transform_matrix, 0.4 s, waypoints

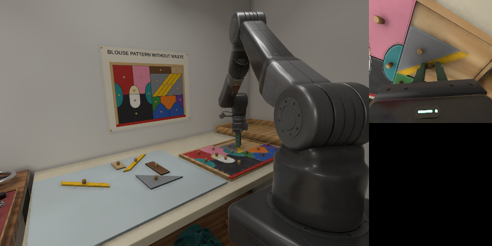R 557 -354 830, 0 1 -100, 54 -84 0, 25. Base. Camera -90 387 1128, 83 -53 -18, -55 -84 -4
matrix: 0.843 0.538 0.001 0.557 0.538 -0.843 0.006 -0.354 0.004 -0.004 -1.000 0.830; gripper: 0.025
base: 0.000 0.000 0.000

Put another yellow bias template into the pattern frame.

matrix: 0.843 0.538 0.002 0.557 0.538 -0.843 0.004 -0.353 0.004 -0.003 -1.000 0.840; gripper: 0.028
